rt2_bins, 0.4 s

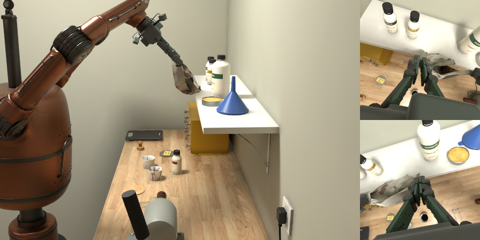R 666 8 562, 69 0 -73, 0 -100 0, 1. L 657 164 563, 69 0 -73, 0 -100 0, 7. Camera 649 -1678 811, 1 96 -28, 100 -2 -1

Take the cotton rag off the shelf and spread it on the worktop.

0 109 125 125 127 131 128 255 113 125 125 126 131 128 243
